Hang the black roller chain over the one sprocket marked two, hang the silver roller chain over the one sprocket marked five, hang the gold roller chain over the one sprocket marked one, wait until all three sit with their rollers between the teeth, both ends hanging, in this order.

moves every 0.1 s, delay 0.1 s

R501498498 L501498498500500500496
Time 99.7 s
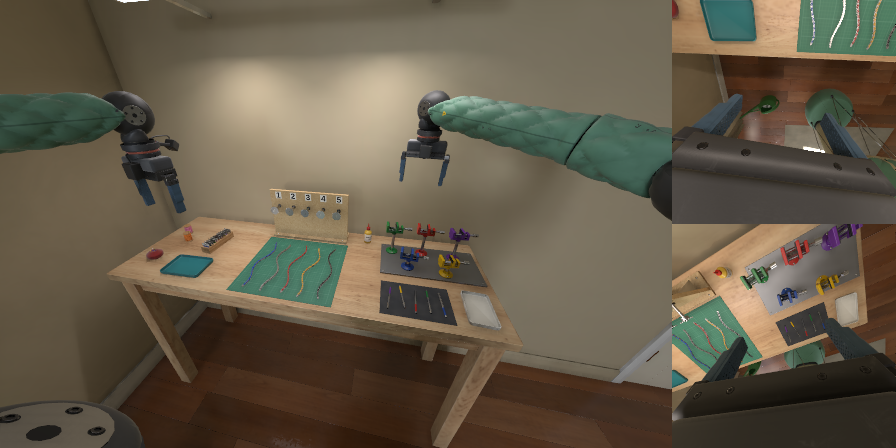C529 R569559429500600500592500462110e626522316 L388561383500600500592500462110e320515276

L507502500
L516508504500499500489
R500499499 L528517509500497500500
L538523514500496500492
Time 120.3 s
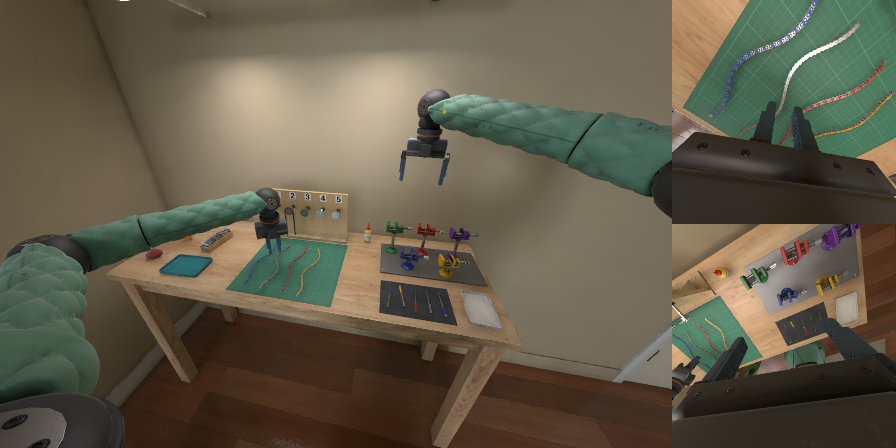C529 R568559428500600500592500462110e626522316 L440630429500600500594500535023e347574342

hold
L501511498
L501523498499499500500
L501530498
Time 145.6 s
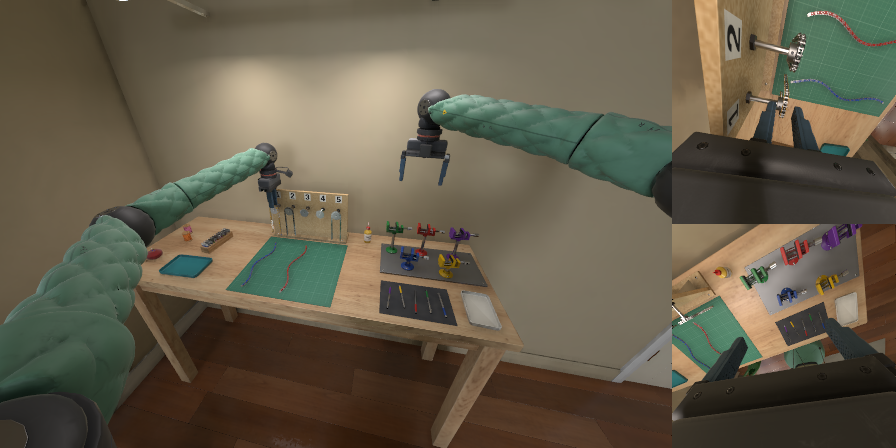C529 R568559428500600500592500462110e626522315 L431601474501600499480500402023e371567363

L500485494
L498485486
L496487476
L492485462
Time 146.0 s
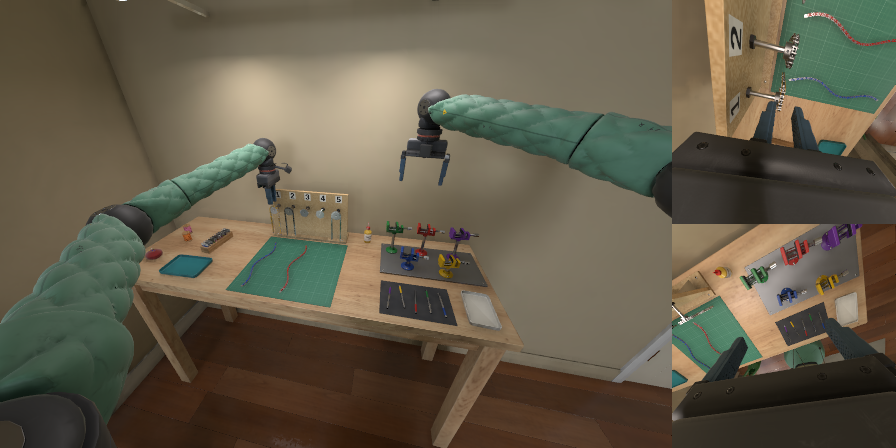C529 R568559428500600500592500462110e626522315 L430597472500600500480500402023e369565362

R500498498 L490481452
L489478446e469495475
L490478447
L492482457
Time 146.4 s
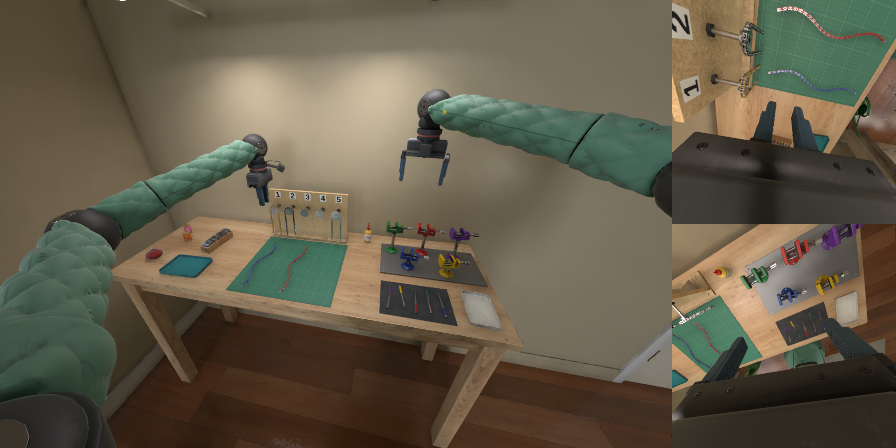C529 R568559428500600500592500462110e626522315 L427590454500600500480500402023e356564352

L495487468
L498493482
R501499499
hold
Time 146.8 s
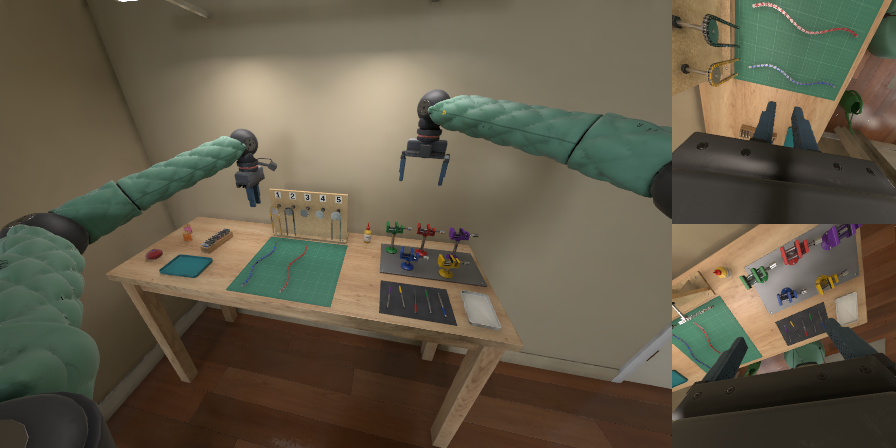C529 R568559428500600500592500462110e626522316 L424585442500600500480500402023e348562345

hold
hold
R500498498 L501497498
hold
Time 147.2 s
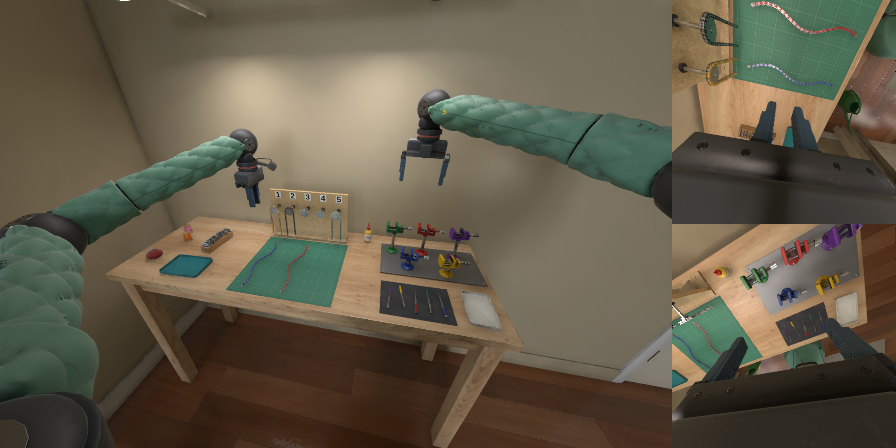C529 R568559428500600500592500462110e626522315 L424586441501600499480500402023e348562345

hold
hold
hold
hold
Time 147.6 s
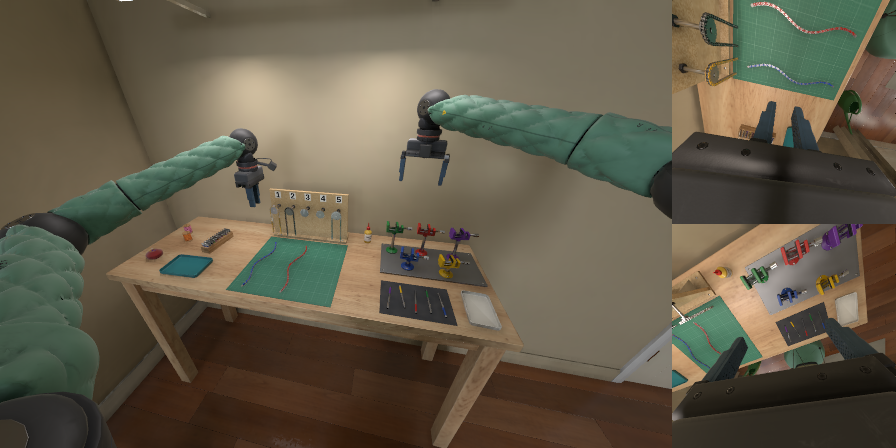C529 R568559428500600500592500462110e626522315 L424585441501600499480500402023e348562345

R501498498
hold
hold
hold
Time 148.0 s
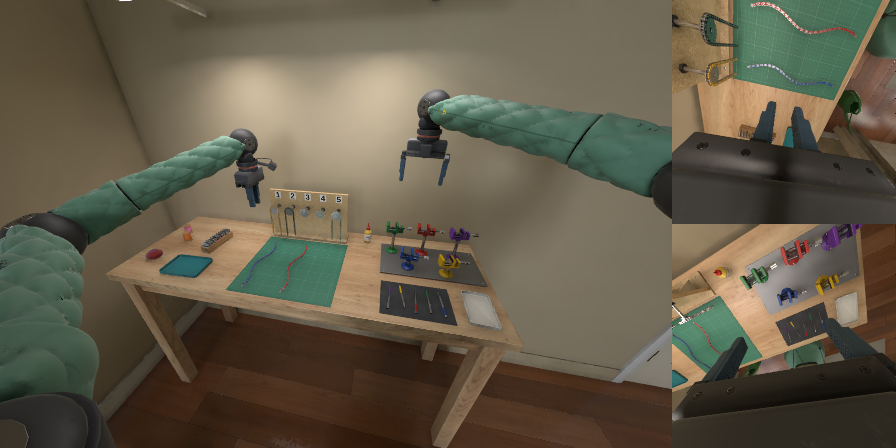C529 R568559428500600500592500462110e626522315 L424585441501600499480500402023e348562345

done
